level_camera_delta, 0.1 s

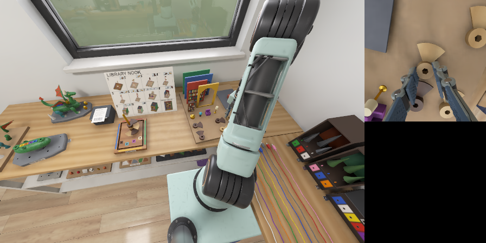R 318 648 492, 0 100 0, 70 0 -72, 29. Base. Head -10 55. Camera 1480, 0 82 57, 100 0 0

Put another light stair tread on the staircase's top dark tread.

R497490499500498500491 B500500500
